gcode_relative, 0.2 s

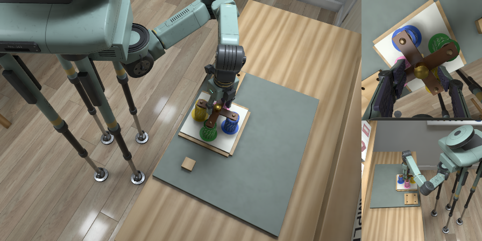R 532 -179 1004, 0 0 -100, -83 -55 0, 60. Base. Camera 419 -686 1819, -2 48 -88, 100 3 0

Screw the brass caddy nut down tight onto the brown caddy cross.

G91 G1 X-0.5 Y0.0 Z17.5
